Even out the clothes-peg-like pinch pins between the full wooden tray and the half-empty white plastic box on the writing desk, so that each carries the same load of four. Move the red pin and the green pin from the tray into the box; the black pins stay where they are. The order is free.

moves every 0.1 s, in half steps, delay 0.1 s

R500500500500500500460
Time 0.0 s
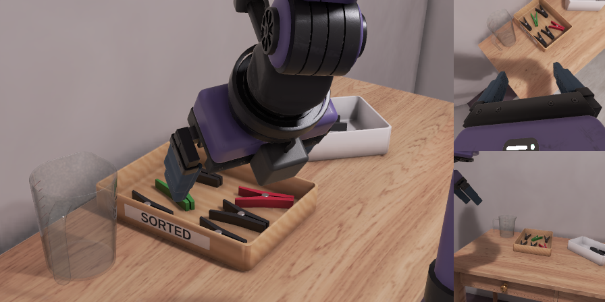C527 R503572384481576562592491539094e526463354

R498504509500500500460
R494508524500498500460
R488516549498498501460
R481524569499496502461
R477530583499494502500
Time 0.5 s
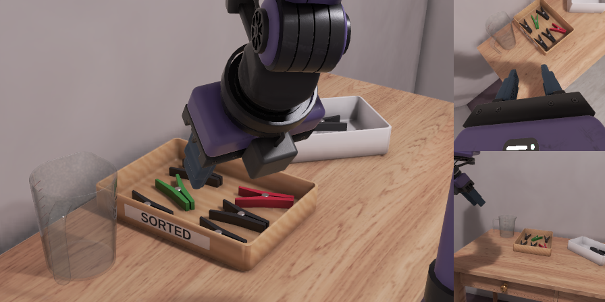C527 R500576394479576561591492541019e523466362

R475532592499494502500
R475532594499494502500
R475532594497492503500
R473534592497490503500
R473534592499492502500
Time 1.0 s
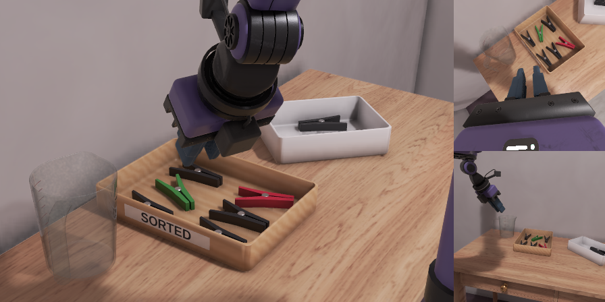C527 R494584417474577558588494546018e522473380

R475534592498492501500
R475534594497490503500
R473534594497490503500
R473534592499492502500
R472536590499492502500
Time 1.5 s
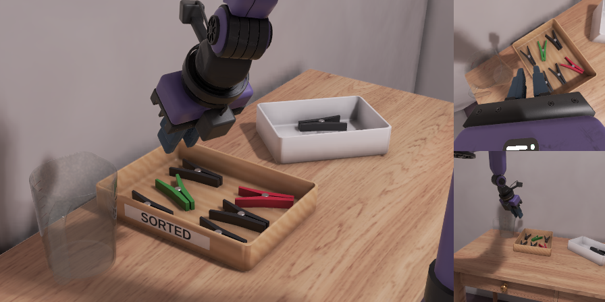C527 R486595446468578554584497554018e525487405

R474538590497492503500
R474540590497494503500
R474542590499494502500
R474544581498494501500
R478548574498496501500
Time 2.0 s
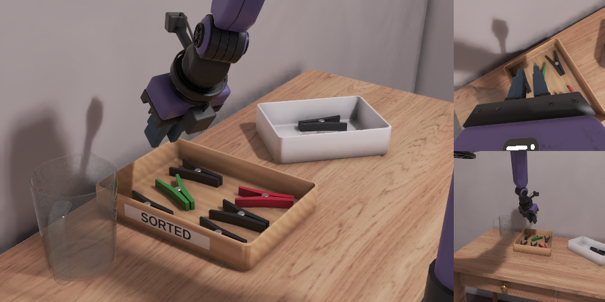C527 R480606468464579550581499559018e527500418

R483546552
R490538525
R492524508
hold
hold
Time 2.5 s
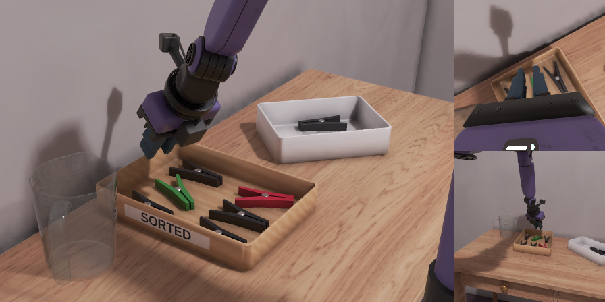C527 R477615478464579549580500560018e526514425

hold
R499504498
R500514500
R498526501
R498534501
R500536500
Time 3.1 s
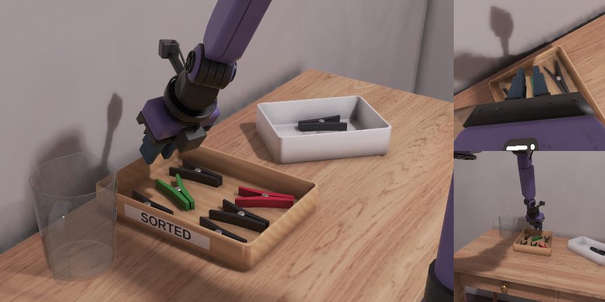C527 R477619478463579549580500560018e526519425

R500532500
R500526500
R500520500
R500518500
R500510500
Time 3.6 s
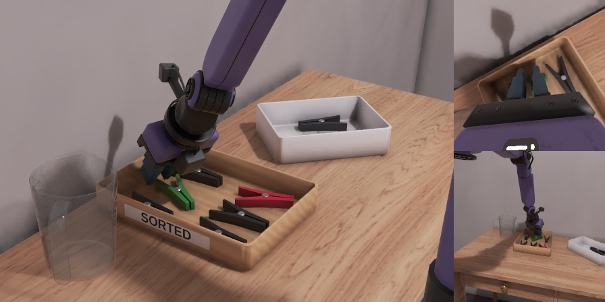C527 R477627478463579549580500560018e526526425

R500504500500498500500
hold
R500500500500500500496
hold
R500500500500500500496
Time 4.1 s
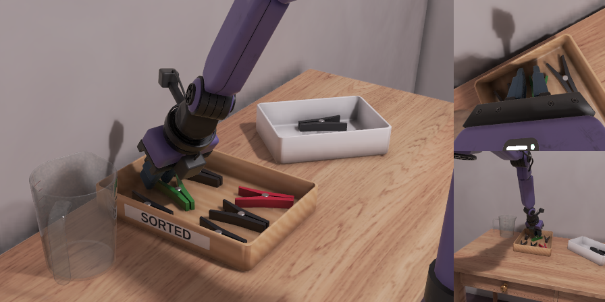C527 R477628478463579549580500560017e526527425

R500500500500500500496
hold
R500500500500500500497
hold
R500498500500500500497
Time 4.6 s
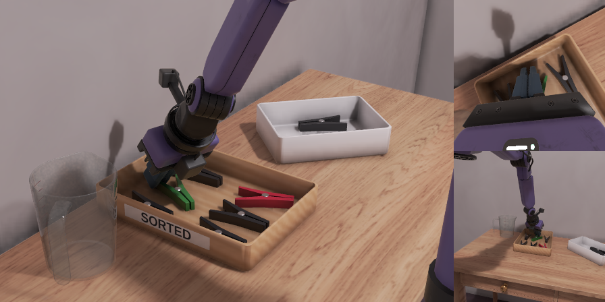C527 R477628478463579549580500560006e526527425

hold
R500500500
hold
hold
R500500500500500500505
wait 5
R500482500
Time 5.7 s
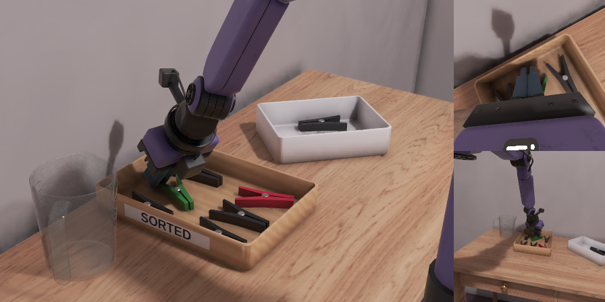C527 R477628478463579549580500560005e526527425

R505464503
R521448515500506500500
R537440529500512500500
R558448547500518500500
R574462559500524500500
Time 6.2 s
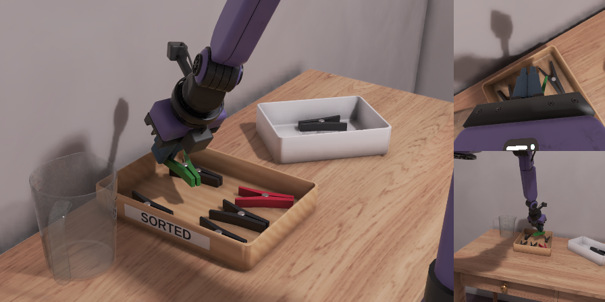C527 R483616483466579551583500555005e530514428

R579472564500528500500
R581480563500528500500
R583486563500528500500
R583490563500530500500
R584494565499530498500
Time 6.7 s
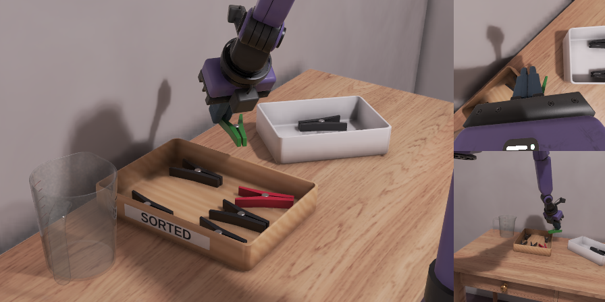C527 R505609500480579558595501531005e539508437

R584496565499528498500
R583500563502528499500
R583504563502530499500
R575508556500528500500
R564514547500524500500
